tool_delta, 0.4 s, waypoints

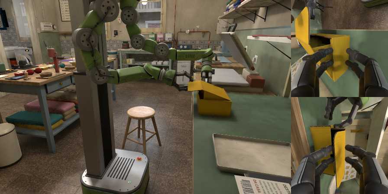R 254 273 1028, 95 24 -20, 24 -97 -5, 29, tips 18 -23 147, 18 22 147, -18 23 146, -18 -22 147. L 375 321 1098, -17 72 -67, 19 69 70, 32, tips 19 24 147, 18 -24 147, -18 -24 146, -18 24 147. Base. Camera 1218, 0 33 94, 100 0 0

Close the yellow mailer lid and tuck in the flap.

R500499503500500500484t500510500i500492500m500492500r500508500 L503505505498501500485t500500500i500512497m500504500r500500500 B500500500
